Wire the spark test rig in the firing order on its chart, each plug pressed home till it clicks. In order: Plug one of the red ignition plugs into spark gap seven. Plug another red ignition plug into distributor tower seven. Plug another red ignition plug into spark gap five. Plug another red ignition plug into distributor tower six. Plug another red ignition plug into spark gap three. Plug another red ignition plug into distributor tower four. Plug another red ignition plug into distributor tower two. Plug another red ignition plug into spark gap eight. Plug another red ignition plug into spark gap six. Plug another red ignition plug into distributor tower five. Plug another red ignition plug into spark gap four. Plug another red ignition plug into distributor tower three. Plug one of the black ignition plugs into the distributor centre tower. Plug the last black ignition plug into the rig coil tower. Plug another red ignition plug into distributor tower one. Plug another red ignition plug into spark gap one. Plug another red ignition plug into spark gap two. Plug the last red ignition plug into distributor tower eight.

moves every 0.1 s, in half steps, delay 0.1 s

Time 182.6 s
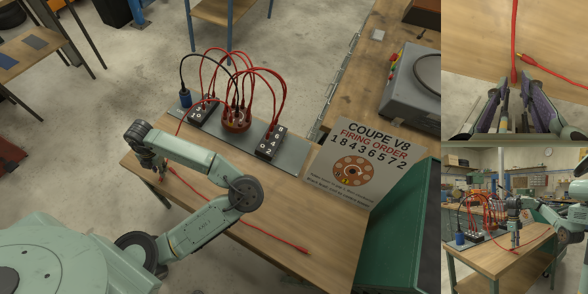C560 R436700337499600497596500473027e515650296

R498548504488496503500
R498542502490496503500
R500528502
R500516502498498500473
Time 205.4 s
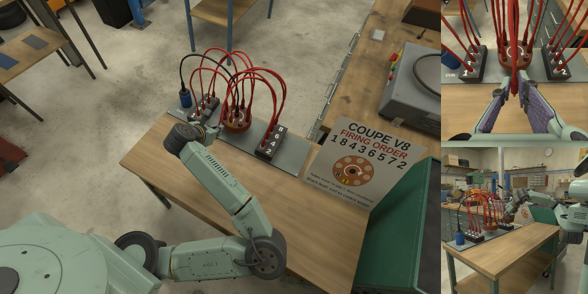C560 R496670365541564565584500446015e525650259

R581490547554496470500
R570504556543496474500
R558516561532498481500
R538528554521500488500
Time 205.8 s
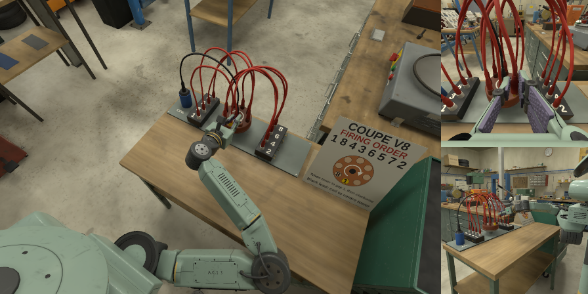C560 R512669375550530581585499448015e529664250

R522534539513500495500
R510524519
R501512506e500502504
hold
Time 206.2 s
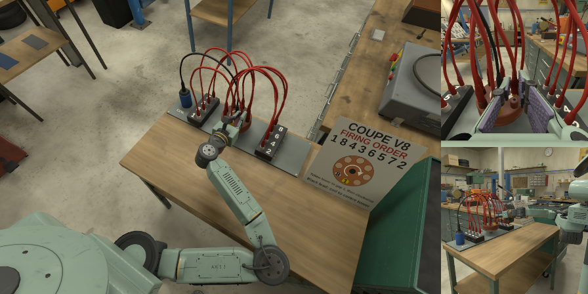C560 R517674382551522583585500448015e530674254

hold
hold
hold
R500500500
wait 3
R500506500502500498500
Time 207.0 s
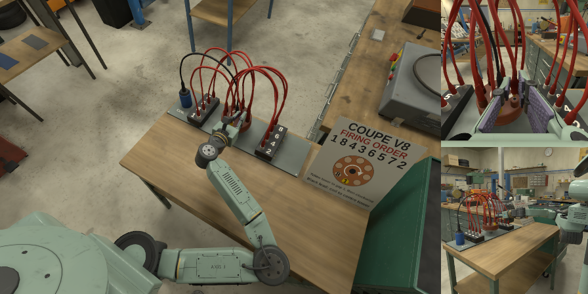C560 R517674382551522583585500448015e530673253

R502512500
R502516500502500498500
R500516500
R500514500
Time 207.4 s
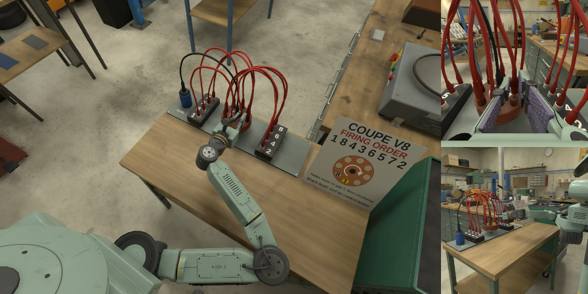C560 R517677382551520583585500448015e530675253

R500516500
R500520500
R500524500
R502524500
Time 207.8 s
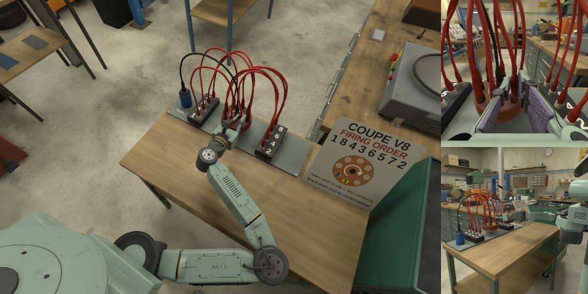C560 R517679382551519584585500448015e531678253

R502526500
R502518502
R502504502
R502500502
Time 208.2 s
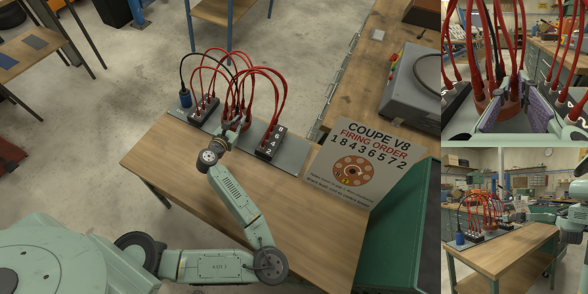C560 R517680382551519584585500448015e531680253

R502496502e500488500
R502494500e500486496
hold
hold
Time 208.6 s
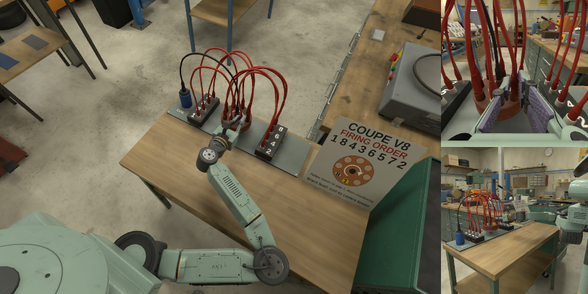C560 R517680382551521583585500448015e531677253

hold
R500496500502500498510
R500496500502500498506
hold
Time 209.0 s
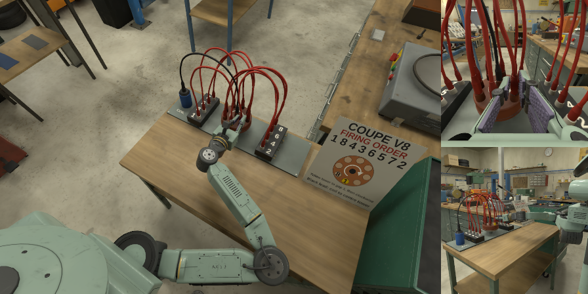C560 R517680382551520584585500448019e531677253

hold
R495500491
R485494472
R471482451493500505500
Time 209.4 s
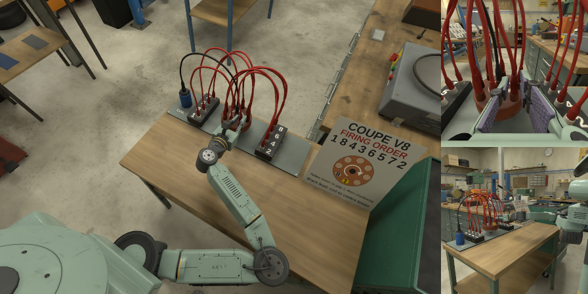C560 R516679381551520584585500448021e531677252

R461468429479500512500e492440459
R454450419468500517500e482406460
R451436414461500522500
R456438427461500522539
